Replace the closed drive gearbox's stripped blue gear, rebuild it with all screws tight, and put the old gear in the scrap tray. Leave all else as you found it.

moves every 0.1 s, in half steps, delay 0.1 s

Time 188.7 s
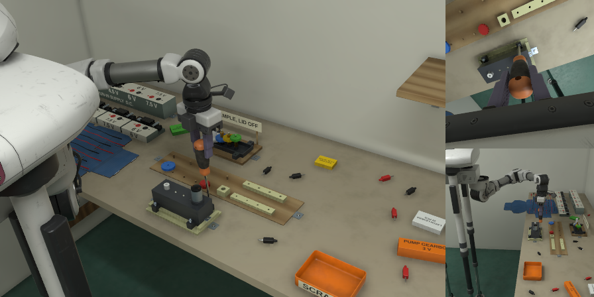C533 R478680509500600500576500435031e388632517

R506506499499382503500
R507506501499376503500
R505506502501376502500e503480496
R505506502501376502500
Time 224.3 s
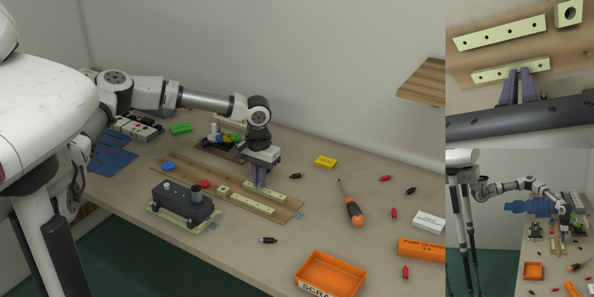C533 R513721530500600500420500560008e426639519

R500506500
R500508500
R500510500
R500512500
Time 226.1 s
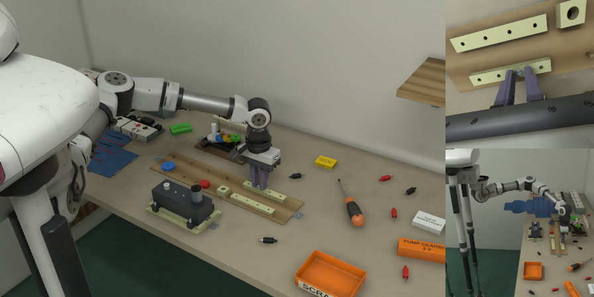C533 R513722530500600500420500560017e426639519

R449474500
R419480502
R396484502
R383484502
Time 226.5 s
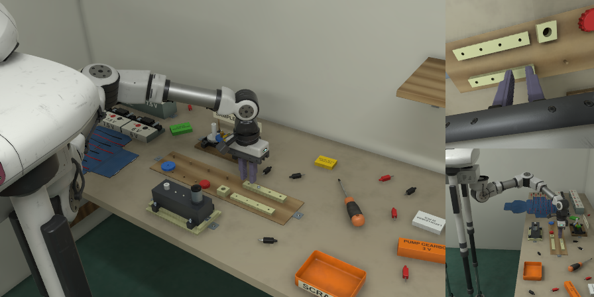C533 R503716530500600500420500560020e416634520

R379486499
R377486500500500500500
R380486501
R389486501
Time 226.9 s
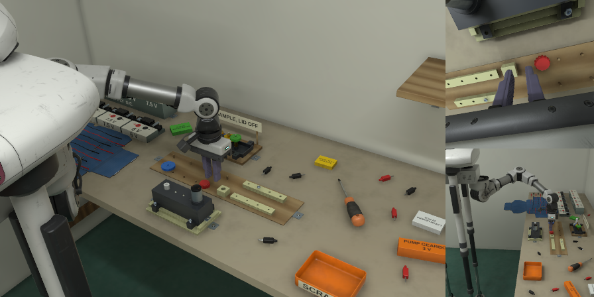C533 R478713530500600500420500560020e392628517

R402490501
R429492501
R453494500
R478498500
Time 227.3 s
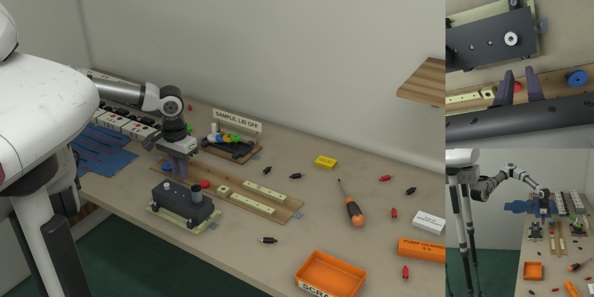C533 R457711530500600500420500560020e373624510

hold
R500502500500498500500
hold
R500500500
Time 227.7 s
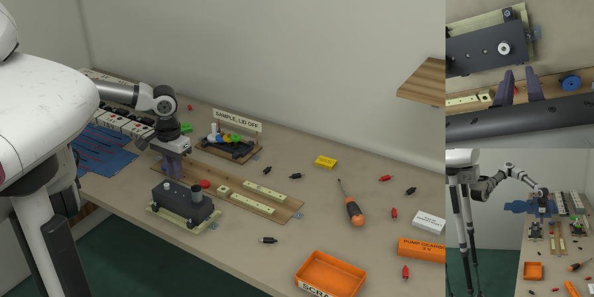C533 R454711530500600500419500559020e371624509

R500502500
R500516500
R500530500
R500536500
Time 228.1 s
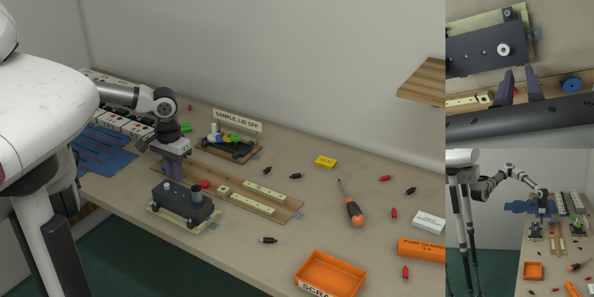C533 R454713530500600500419500559020e371624509

R500536500
R500530500
R500524500
R500514500
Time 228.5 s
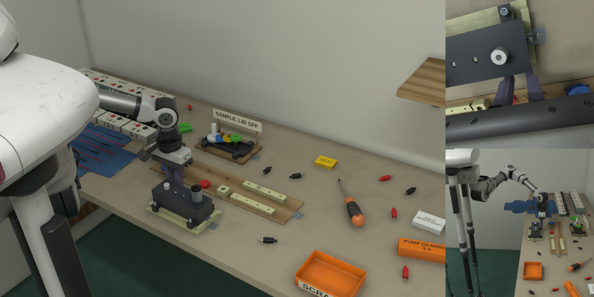C533 R454720530500600500419500559020e372628511

hold
hold
R500500500500500500497
hold
hold
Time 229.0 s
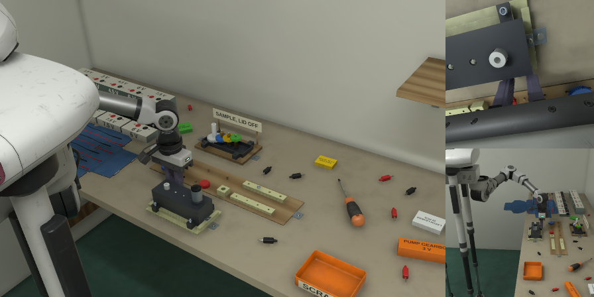C533 R454721530500600500419500559020e372629511

R500500500500500500497
hold
R498500501500500500497
hold
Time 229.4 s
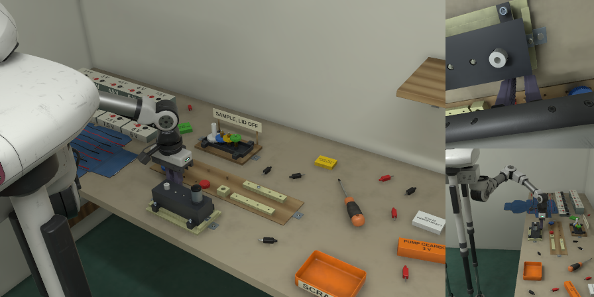C533 R454721530500600500419500559012e372629511

R500500500500500500497
hold
R500500500500500500497
hold
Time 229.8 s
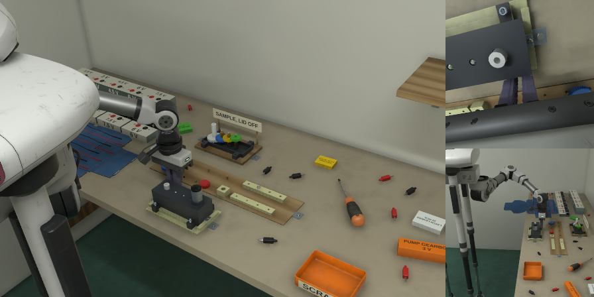C533 R454721530500600500419500559008e372629511

hold
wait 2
R500488500
R500478500
R503470501
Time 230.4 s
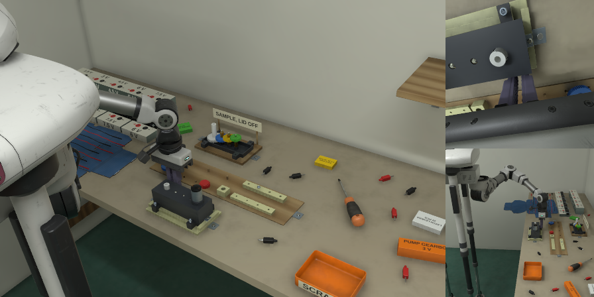C533 R454719530500600500419500559008e371628511

R507468501
R516464501
R530464503
R556478506
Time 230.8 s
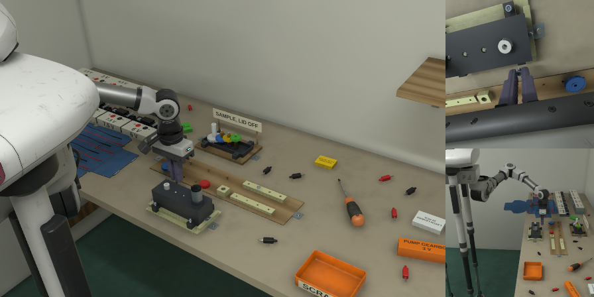C533 R457712530500600500419500559008e372625510

R583494511
R604508512
R613514512
R615516513500500500500
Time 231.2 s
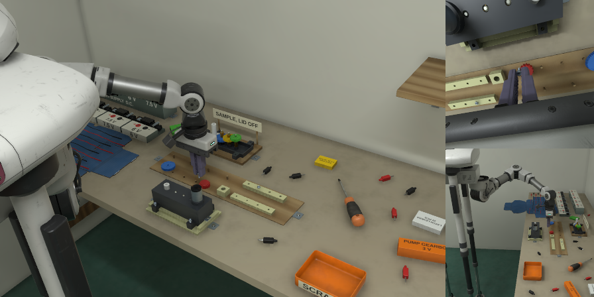C533 R475711533500600500419500559008e386626516

R614516511
R604516512
R589514510
R564510509
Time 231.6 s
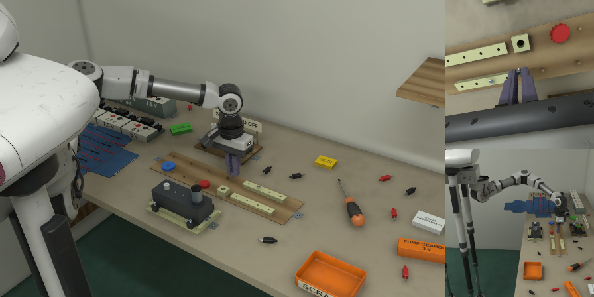C533 R498715535500600500419500559008e409632520

R542506504
R520502504
R507500501
hold
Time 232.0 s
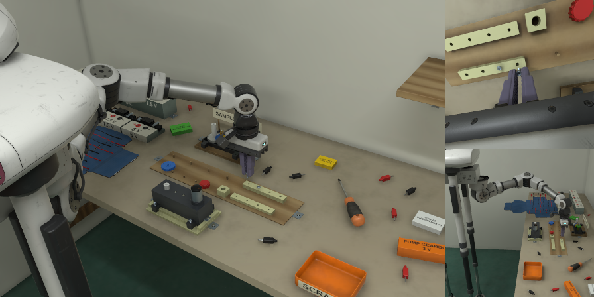C533 R506716536500600500419500559008e419635520

hold
R500502500
R502506499
R501510497
R501510497
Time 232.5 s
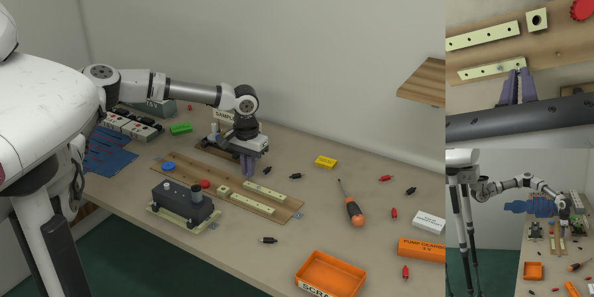C533 R506716536500600500419500559008e419635520

R501510497
R501512497
R501512497
R501510497
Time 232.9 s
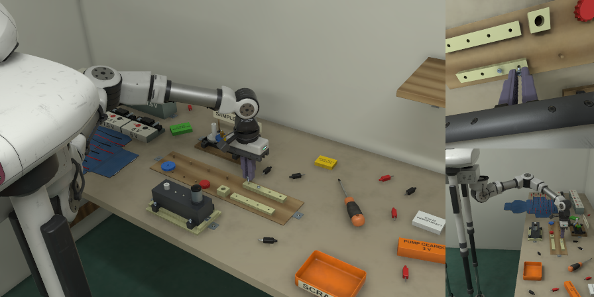C533 R506719536500600500419500559008e419636520

R500510500
R500510500
R500508500
hold
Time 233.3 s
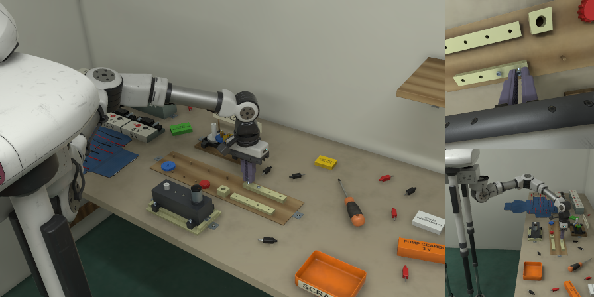C533 R506721535500600500419500559008e420638520

R500504500
R500504500
R500506500
R502508499
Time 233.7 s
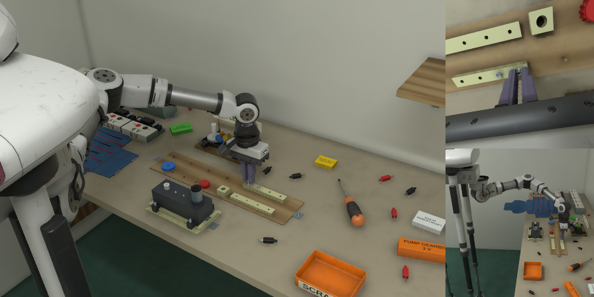C533 R506722535500600500419500559008e420638520

R502510499
R500510500
R498510501
R500500500
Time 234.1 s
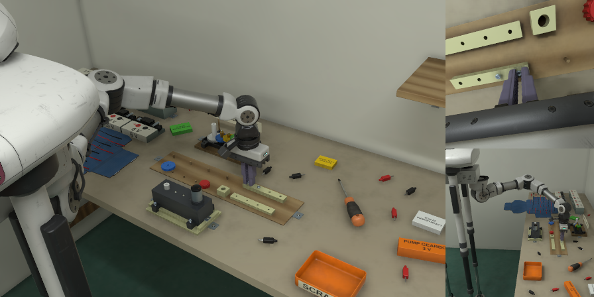C533 R506723535500600500419500559008e420639520

hold
R500500500
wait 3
R500500500500500500509
hold
hold
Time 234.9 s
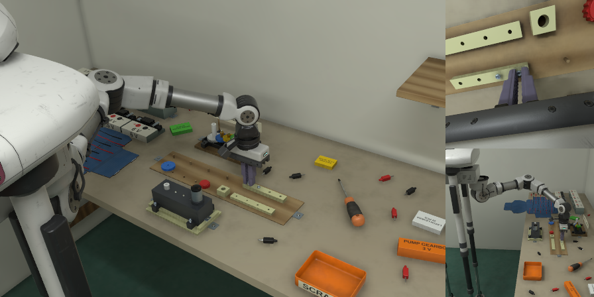C533 R506723535500600500419500559008e420639520

hold
hold
hold
hold
R497486499
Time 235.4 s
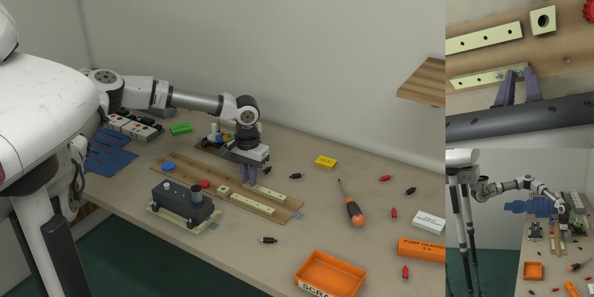C533 R506723535500600500419500559017e420639520

R496470500500502500503
R488464497500516500500
R476468492500536500500
R460474486500556500500
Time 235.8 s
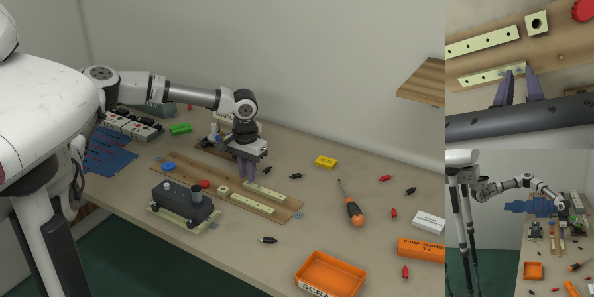C533 R504718535500600500424500565020e418636520

R449478482499572498500
R444480481499580498500
R441482480500580500500
R441482480500580500500
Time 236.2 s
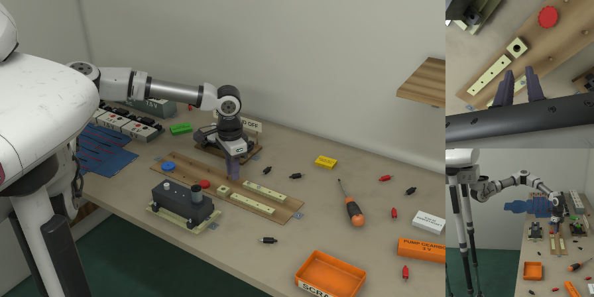C533 R492713530500600500474500597020e404632520

R441480480500582500500
R442480482500582500500
R442480482500582500500
R441482480500582500500
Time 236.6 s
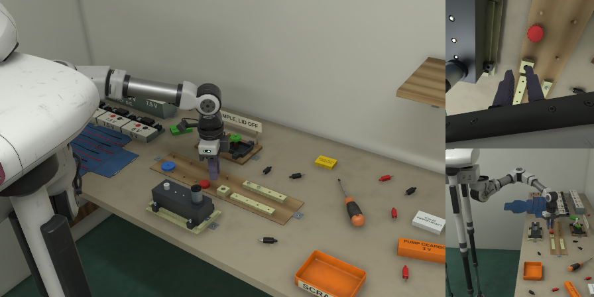C533 R481709526500600501526499597020e395630518

R441482480499582498500
R441482480499580498500
R441484480500580500500
R441488480500582500500
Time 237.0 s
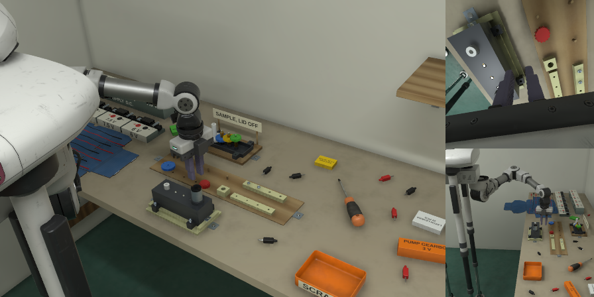C533 R469705522501600500575499566020e381629515

R443490479500582500500
R443494479500582500500
R442498482500582500500
R444502481500580500500
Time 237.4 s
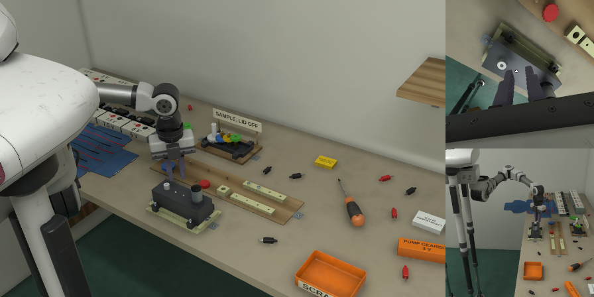C533 R456704517501600500599499512020e369629509

R447504482500580500500
R450514484500572500500
R455524486500562500500
R467530487500546500500
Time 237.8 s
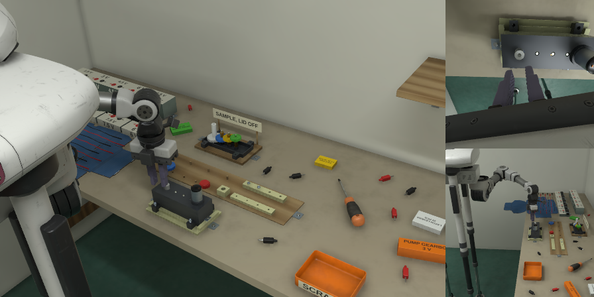C533 R445706514500600500591500459020e357631503

R476530492501532502500
R487522495501516502500
R495510498500506500500
hold
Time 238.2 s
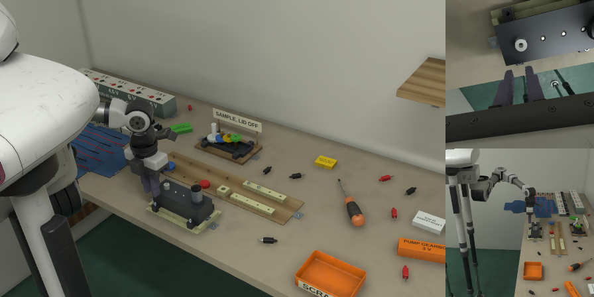C533 R441711512500600500581500441020e353634500

hold
R501516502
R501532502
R501538502
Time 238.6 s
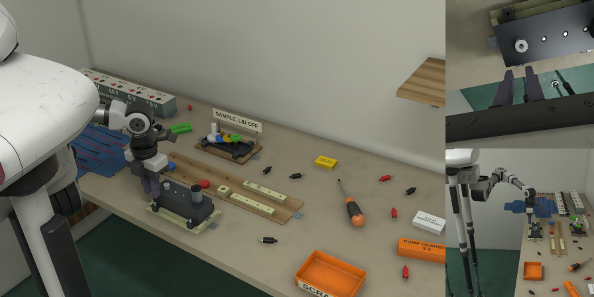C533 R441713512500600500581500441020e353635500

R501534502
R500530500
R500526500
R500514500
